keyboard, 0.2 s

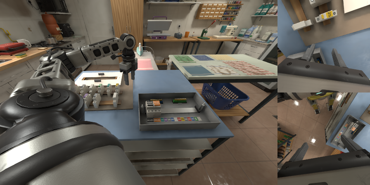R 206 -17 43, 0 100 0, -67 0 74, 110. L -52 294 479, 0 100 0, 46 0 89, 57. Base. Head 48 39. Camera 426, 0 63 78, 100 0 0

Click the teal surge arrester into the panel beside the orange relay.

L> a43 f2 w8 q9
